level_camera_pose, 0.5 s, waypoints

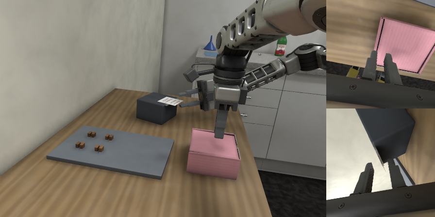R 92 293 898, -94 18 -29, 23 97 -12, 29. L 153 255 563, 0 100 0, 16 0 99, 15. Base. Camera 374, 3 35 94, 100 -7 0
R523573475406518471523597488029 L538564391500600500516500599015 B500500500

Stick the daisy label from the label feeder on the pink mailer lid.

R523573475406518471523597488000
